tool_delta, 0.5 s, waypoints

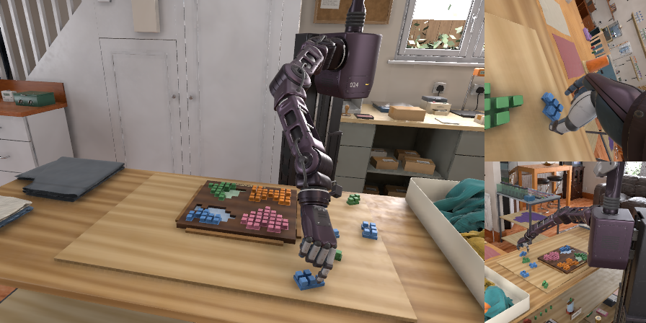R 149 393 454, -25 96 -7, 25 0 -97, 39, tips 12 4 104, 12 75 105, 5 36 62, -8 34 56, -18 33 50. Base. Camera 444, 1 36 93, 100 -3 0

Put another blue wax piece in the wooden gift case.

R501500507500500499492t500508500i500492500m500500500l500500500 B500500500
